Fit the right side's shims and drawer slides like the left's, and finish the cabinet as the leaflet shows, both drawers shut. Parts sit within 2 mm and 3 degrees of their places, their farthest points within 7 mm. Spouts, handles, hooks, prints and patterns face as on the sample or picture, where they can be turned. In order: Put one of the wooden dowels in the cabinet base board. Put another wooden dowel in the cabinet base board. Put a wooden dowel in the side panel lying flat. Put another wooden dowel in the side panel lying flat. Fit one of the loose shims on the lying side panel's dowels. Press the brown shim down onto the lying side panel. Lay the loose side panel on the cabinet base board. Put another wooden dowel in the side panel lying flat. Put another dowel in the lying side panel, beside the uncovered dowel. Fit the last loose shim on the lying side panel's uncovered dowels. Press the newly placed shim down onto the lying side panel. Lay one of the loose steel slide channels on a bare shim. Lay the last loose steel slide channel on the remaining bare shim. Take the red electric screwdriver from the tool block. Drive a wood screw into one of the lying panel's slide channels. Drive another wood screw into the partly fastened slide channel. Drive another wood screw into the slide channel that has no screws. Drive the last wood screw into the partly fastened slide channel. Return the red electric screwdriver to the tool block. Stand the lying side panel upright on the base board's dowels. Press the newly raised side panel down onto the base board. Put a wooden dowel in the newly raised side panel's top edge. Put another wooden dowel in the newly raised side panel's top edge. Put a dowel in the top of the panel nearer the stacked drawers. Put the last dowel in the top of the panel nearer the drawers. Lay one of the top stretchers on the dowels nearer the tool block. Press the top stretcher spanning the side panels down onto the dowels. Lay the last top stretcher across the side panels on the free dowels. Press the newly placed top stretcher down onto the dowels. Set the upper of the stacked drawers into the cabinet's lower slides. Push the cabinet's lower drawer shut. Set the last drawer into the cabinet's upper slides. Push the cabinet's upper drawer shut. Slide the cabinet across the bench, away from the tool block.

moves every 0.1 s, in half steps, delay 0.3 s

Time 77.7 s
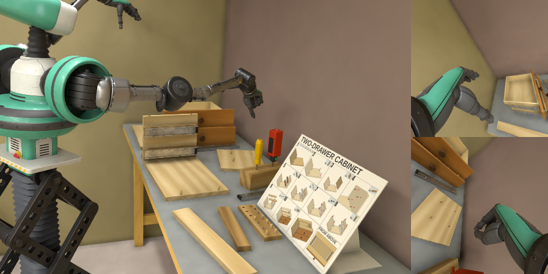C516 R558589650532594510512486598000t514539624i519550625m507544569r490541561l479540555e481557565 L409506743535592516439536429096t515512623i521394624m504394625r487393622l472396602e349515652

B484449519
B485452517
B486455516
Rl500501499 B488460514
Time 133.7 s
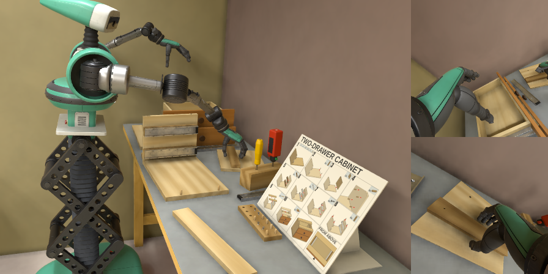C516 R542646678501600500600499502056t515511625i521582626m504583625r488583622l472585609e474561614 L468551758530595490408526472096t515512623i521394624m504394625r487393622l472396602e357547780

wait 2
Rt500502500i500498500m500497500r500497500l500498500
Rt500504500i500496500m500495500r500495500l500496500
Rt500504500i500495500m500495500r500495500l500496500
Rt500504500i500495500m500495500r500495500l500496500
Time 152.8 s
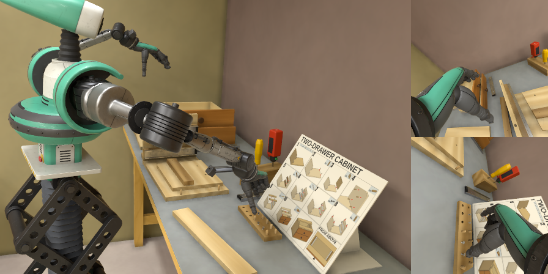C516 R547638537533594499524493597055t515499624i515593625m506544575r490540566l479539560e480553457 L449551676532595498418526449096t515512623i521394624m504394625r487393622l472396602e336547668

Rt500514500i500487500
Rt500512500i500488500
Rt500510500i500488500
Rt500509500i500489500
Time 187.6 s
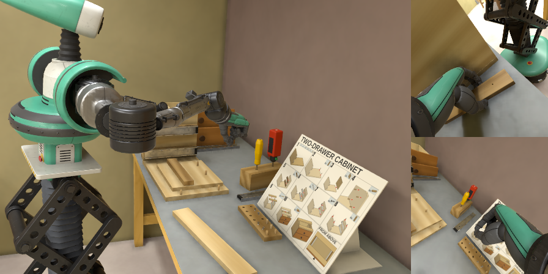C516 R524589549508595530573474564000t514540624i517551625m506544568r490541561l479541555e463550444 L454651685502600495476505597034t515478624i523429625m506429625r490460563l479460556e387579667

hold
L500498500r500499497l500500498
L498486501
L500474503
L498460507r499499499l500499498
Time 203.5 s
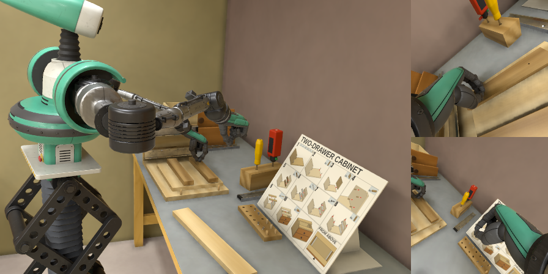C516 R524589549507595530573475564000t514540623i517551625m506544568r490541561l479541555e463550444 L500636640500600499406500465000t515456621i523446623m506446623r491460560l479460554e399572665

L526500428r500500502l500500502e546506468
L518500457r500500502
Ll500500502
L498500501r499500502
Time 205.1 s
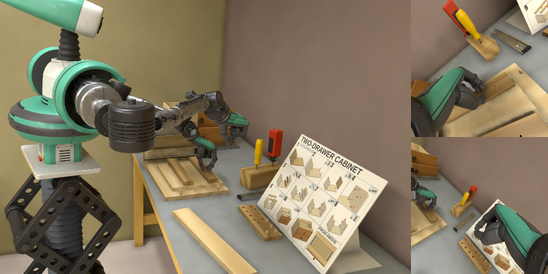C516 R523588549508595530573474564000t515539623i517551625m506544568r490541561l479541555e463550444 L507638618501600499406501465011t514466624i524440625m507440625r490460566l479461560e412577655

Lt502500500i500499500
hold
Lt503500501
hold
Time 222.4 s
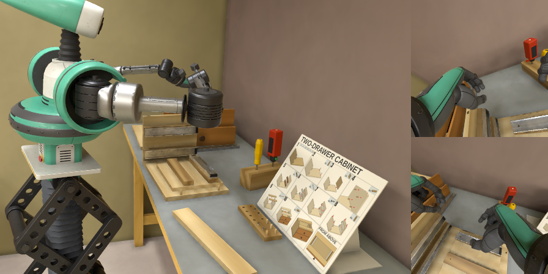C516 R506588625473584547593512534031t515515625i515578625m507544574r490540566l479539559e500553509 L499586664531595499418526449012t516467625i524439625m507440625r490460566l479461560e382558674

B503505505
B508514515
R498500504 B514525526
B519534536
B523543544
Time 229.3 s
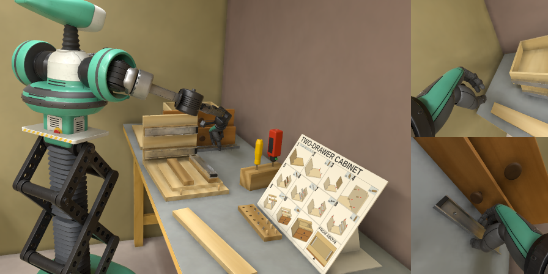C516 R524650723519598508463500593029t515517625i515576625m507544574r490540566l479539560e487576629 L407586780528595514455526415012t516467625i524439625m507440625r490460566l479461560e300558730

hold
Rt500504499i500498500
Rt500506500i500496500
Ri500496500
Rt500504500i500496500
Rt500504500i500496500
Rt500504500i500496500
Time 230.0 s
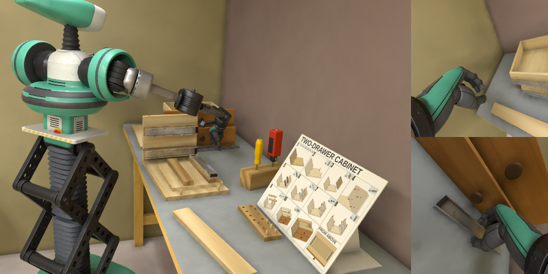C516 R524650723519598508463500593023t515521624i515573625m507544574r490540566l479539560e487576629 L407586780528595514455526415012t516467625i524439625m507440625r490460566l479461560e300558730

Rt500501500i500499500
Rt501509498i501492498m500500498r500500499l500500498
Rt502518495i502483496m500500497r500500497l501500497
Rt502523493i503479494m500500497
Ri503479494m500500497r500500497l501501497
Rt502522494i503478494m500500497r500500497
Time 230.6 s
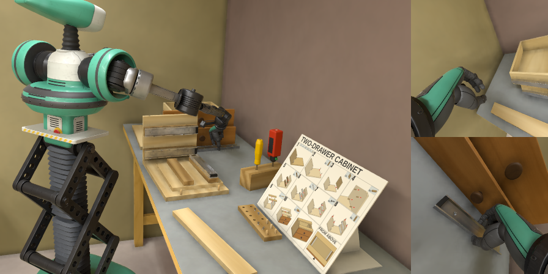C516 R524650723519598508463500593018t515524624i515570625m507544573r490540565l479539558e487576629 L407586780528595514455526415012t516467625i524439625m507440625r490460566l479461560e300558730

Rm500500497r500500497l500500498
Rm500500497r500500497l500500498
hold
R500498500m500500497r500501497l500501498
R500482500
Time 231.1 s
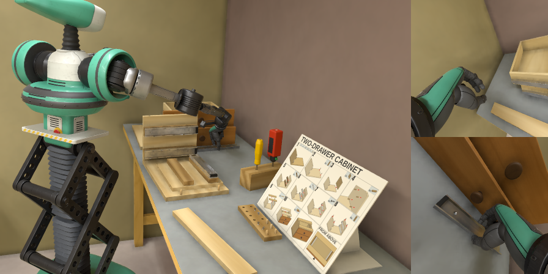C516 R524650723519598508463500593017t515525624i515570625m507544567r490540560l479540554e487576629 L407586780528595514455526415012t516467625i524439625m507440625r490460566l479461560e300558730

R500460500t501519495i502481495m500500497r500501498l500501498
R500438500t501517496i502483496m500501498
R502426499t501519495i502481495m500501498r499501499l500501499
R502422499t501521494i503479494l500501499
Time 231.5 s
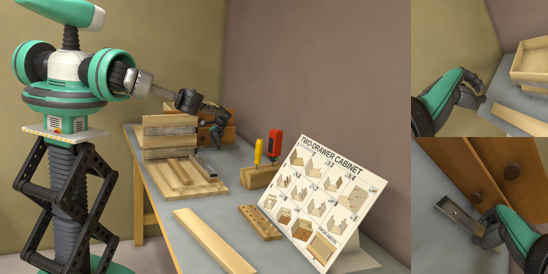C516 R524647723519598508463500593017t515525624i515570625m507544565r490541557l479541552e488575628 L407586780528595514455526415012t516467625i524439625m507440625r490460566l479461560e300558730

R500424500t502523493i504478493r500501499e514464485
R500436500r500501499e510468487
R500448500
R500470500
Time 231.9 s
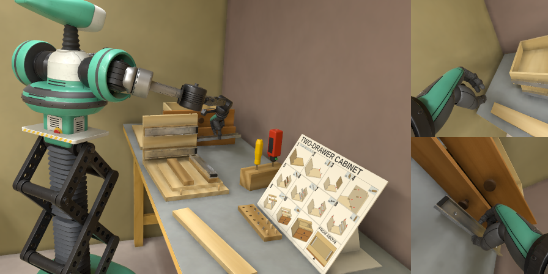C516 R524632722519598508463500593018t515525624i515570625m507545563r490542556l478542551e491568624 L407586780528595514455526415012t516467625i524439625m507440625r490460566l479461560e300558730

R500486500
hold
hold
hold
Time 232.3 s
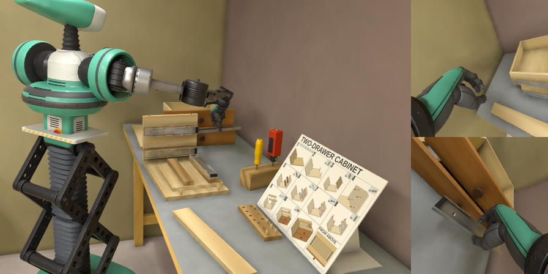C516 R524626722519598508463500593018t515525624i516570625m507545563r490542556l478542551e492565623 L407586780528595514455526415012t516467625i524439625m507440625r490460566l479461560e300558730

hold
B497498500
B493493500
B487487500
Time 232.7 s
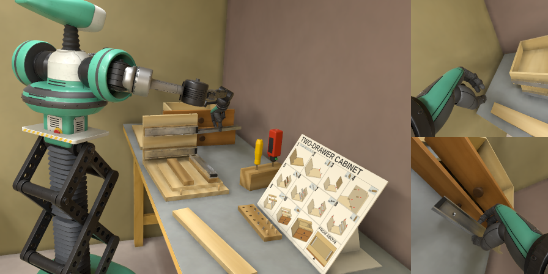C516 R524626722519598508463500593018t515525624i516570625m507545563r490542556l478542551e492565623 L407586780528595514455526415012t516467625i524439625m507440625r490460566l479461560e300558730

B482481500
B476476500
B472472501
B468469501
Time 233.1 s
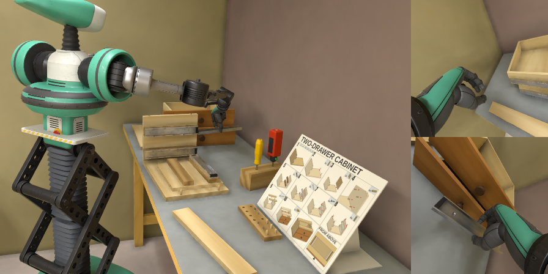C516 R526626715519598507463500593018t515525624i516570625m507545563r490542556l478542551e494565616 L409586772528595514455526415012t516467625i524439625m507440625r490460566l479461560e302558724

B466466500
B463463500
B462462501
Rt504522493i502478493r500501500 B461461501
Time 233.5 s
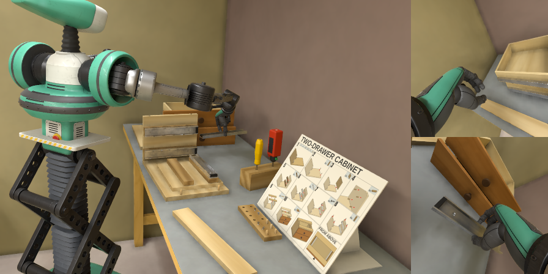C516 R531626699519598507463500593018t515525624i516570625m507545563r490542556l478542551e499565599 L414586756528595514455526415012t516467625i524439625m507440625r490460566l479461560e307558706

B461461500
B462462500
B463464500
Rt500522493 B466466500
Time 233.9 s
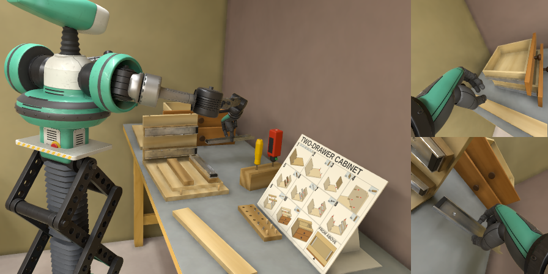C516 R537626677519598508463500593018t517525624i516570625m507545563r490543556l478542551e506565578 L420586734528595514455526415012t516467625i524439625m507440625r490460566l479461560e313558685

B469469500
B473473501
B477477501
B482482500
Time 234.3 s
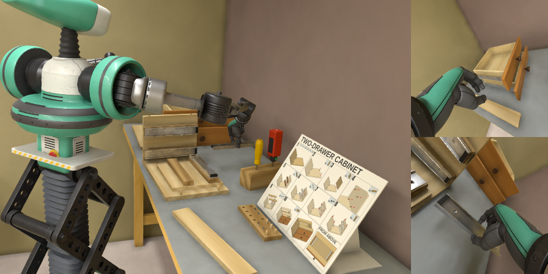C516 R543626658519598508463500593018t516525624i516570625m507545563r490543556l478542551e511565559 L426585715528595515455526415012t516467625i524439625m507440625r490460566l479461560e319558665

B487487500
B493493500
hold
hold
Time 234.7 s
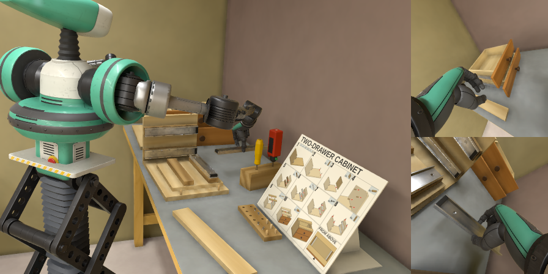C516 R546626647519598508463500593018t516525624i516570625m507545563r490543556l478542551e515565548 L429585704528595515455526415012t516467625i524439625m507440625r490460566l479461560e322558654

R498498504
hold
hold
hold
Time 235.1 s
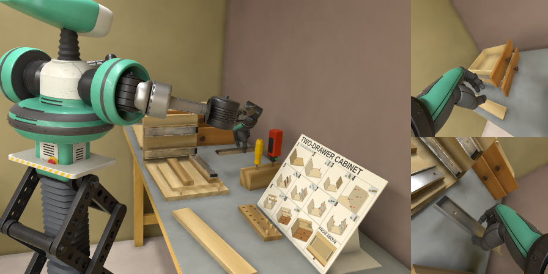C516 R546626647519598507462500593018t516525624i516570625m507545563r490543556l478542551e515565547 L429586704528595514455526414012t516467625i524439625m507440625r490460566l479461560e322558654

hold
hold
R490498497500494500500
R484498492500488500500
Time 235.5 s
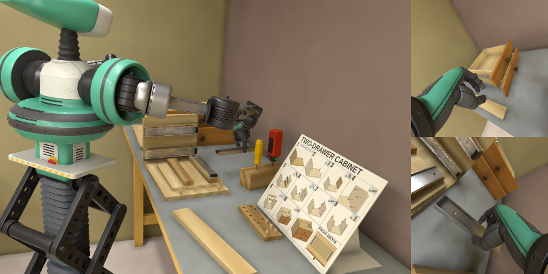C516 R546626647519598508462500593018t516525624i516570625m507545563r490543556l478542551e515565547 L429585703528595514455526415012t516467625i524439625m507440625r490460566l479461560e322558653

R475498486500482500500
R467496482500478500500
R456496478500472500500
R451498474500466500500
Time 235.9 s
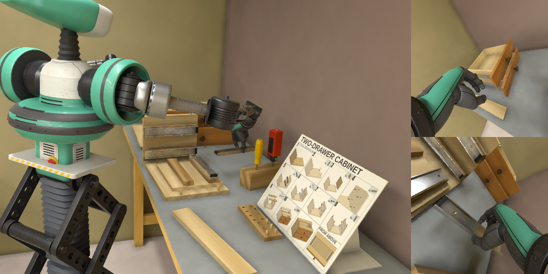C516 R543626645519598509456500590018t516525624i516570625m507545563r490543556l478542551e515565546 L429586704528595514455526414012t516467625i524439625m507440625r490460566l479461560e322558654

R447498472500464500500
R445498473498464501500
R445498473498462501500
R446498475501462502500
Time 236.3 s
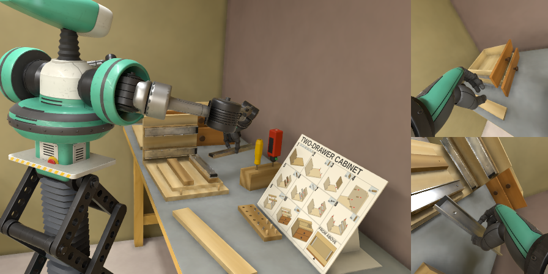C516 R533626641517598513437500577018t516525624i516570625m507545563r490543556l478542551e516566541 L429586704528595514455526414012t516467625i524439625m507440625r490460566l479461560e322558654

R448498474500464500500
R448498474498464501500
R448496474498464501500e502494496
R445498473498464501500
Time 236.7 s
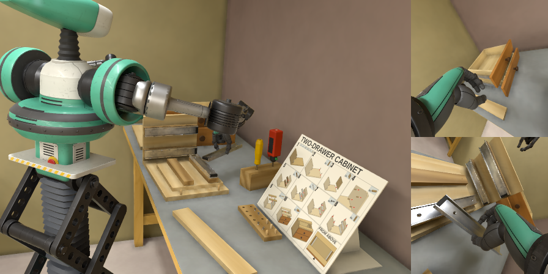C516 R522626636513598517419501558018t516525624i516570625m507545563r490543556l478542551e516566538 L429586704528595514455526414012t516467625i524439625m507440625r490460566l479461560e322558654

R446498475500462500500
R446498475500462500500
R448498474500464500500
R447498472498464501500
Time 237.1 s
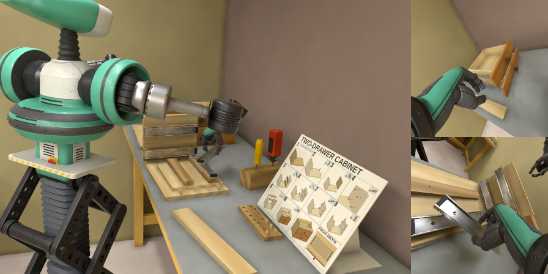C516 R510626630507598520405501531018t516525624i516570625m507545563r490543556l478542551e516566536 L429586704528595514455526414012t516467625i524439625m507440625r490460566l479461560e322558654

R446498475498464501500
R446498475498464501500
R446498475500462500500
R448498474500462500500
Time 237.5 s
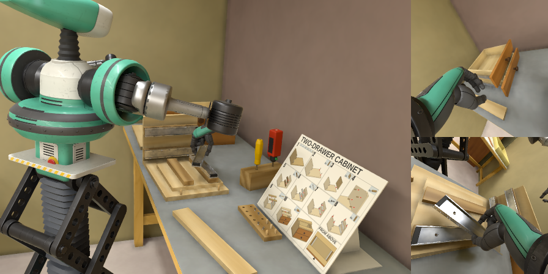C516 R500626625503598520400501509018t516525624i516570625m507545563r490543556l478542551e516566536 L429586704528595514455526414012t516467625i524439625m507440625r490460566l479461560e322558654

R448498474498464501500
R449498475498466501500e500496510
R456502481498470501500
R466508485500478500500
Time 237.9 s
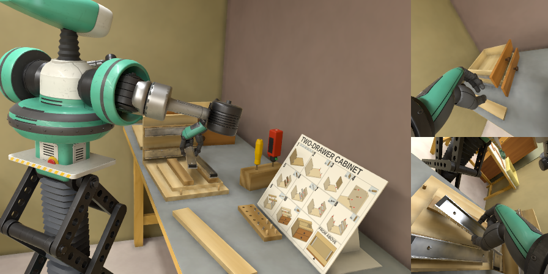C516 R487626620497598520402501479018t516525624i516570625m507545563r490543556l478542551e516567537 L429586704528595514455526414012t516467625i524439625m507440625r490460566l479461560e322558654

R481520492500488500500
R495528496
R500520500
hold
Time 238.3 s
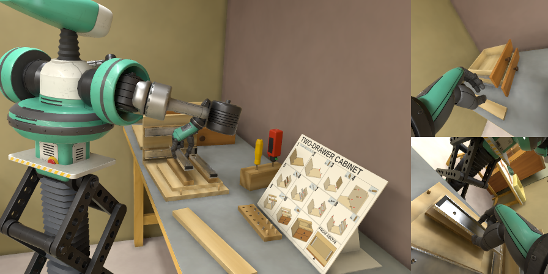C516 R482628617494598519406501466018t516525624i516570625m507545563r490543556l478542551e515568539 L429586704528595514455526414012t516467625i524439625m507440625r490460566l479461560e322558654

R500498500t501522494
hold
hold
R499506498
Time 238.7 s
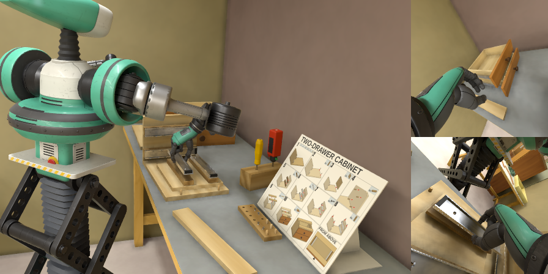C516 R482631617494598519406501466018t516525624i516570625m507545563r490543556l478542551e515569540 L429586704528595514455526414012t516467625i524439625m507440625r490460566l479461560e322558654

R499514498
R499518498
R500516500
R500516500
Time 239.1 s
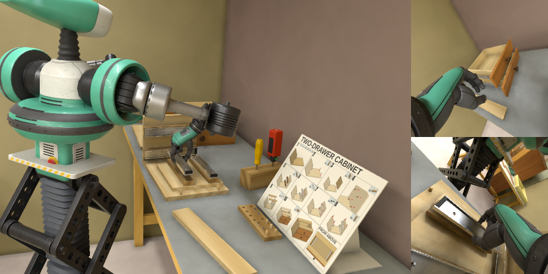C516 R482633617494598519406501466018t515525624i516570625m507545563r490543556l478542551e515569540 L429586704528595514455526414012t516467625i524439625m507440625r490460566l479461560e322558654

R500516500499498498500
R502514499
R502512499
R499506498
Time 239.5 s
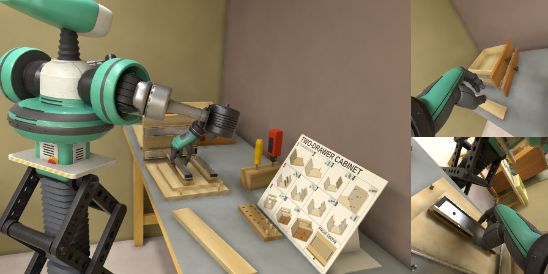C516 R482636617494598519406501466018t515525624i516570625m507545563r490543556l478542551e515571541 L429586704528595514455526414012t516467625i524439625m507440625r490460566l479461560e322558654

hold
hold
hold
hold
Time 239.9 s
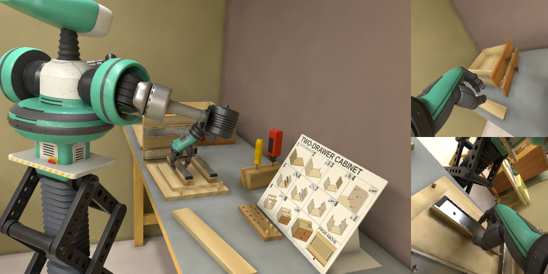C516 R482638617494598518406501465018t515524624i516569625m507545563r490543556l478542551e514571541 L429586704528595514455526414012t516467625i524439625m507440625r490460566l479461560e322558654

R500498500502502499500
hold
R500500500
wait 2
R500502500t502517496i502483496
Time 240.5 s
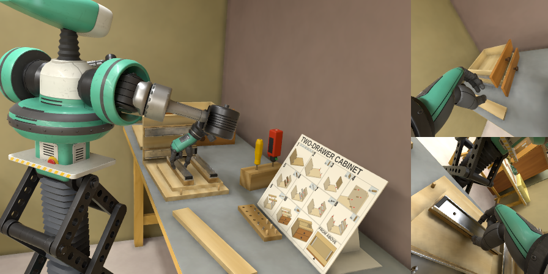C516 R482638617495598519406502466018t515524624i516569625m507545563r490543556l478542551e514571540 L429586704528595514455526414012t516467625i524439625m507440625r490460566l479461560e322558654

Rt500506499i500494499
Rt500499500i500501500
Rt500499500i500501500
Rt500499500i500502500
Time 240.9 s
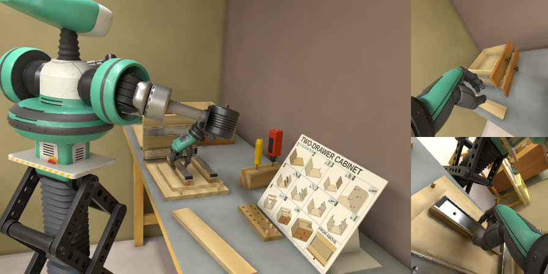C516 R482638617495598519406502466019t515523625i515570625m507545563r490543556l478542551e514571541 L429586704528595514455526415012t516467625i524439625m507440625r490460566l479461560e322558654

Rt500498500i500502500
Rt500494500i500505500m500499502r500499501l500499501
R500498500t500493500i500507500m500499506r500500503
Ri500504500m500498507r500499504l501498505
Ri500502500m500499507r500499503l501499503
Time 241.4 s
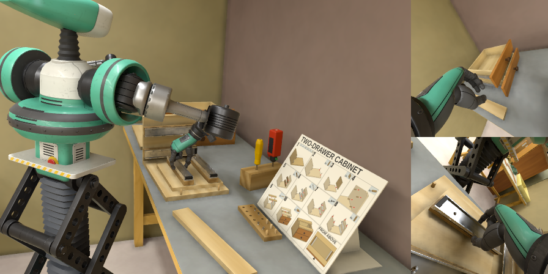C516 R482638617495598519406502466024t515520625i515574625m507545563r490543556l478542551e514571541 L429586704528595514455526414012t516467625i524439625m507440625r490460566l479461560e322558654

Rm499500505r500498506l501499506
Rm499501504
Rr500499504l500499504
Rm500500501r500500502
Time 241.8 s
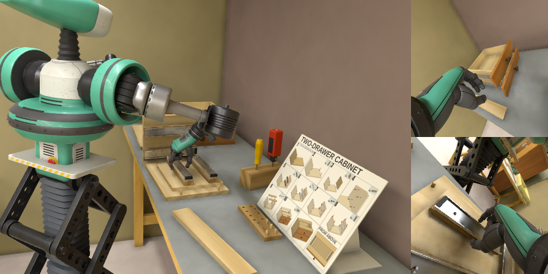C516 R482638617495598519406502466031t515515625i515578625m506543572r490541561l479540556e514571541 L429586704528595514455526414012t516467625i524439625m507440625r490460566l479461560e322558654

Rl500500501
Rt501501500r500500501
hold
Rt500501500
hold
R500498500
R500488500
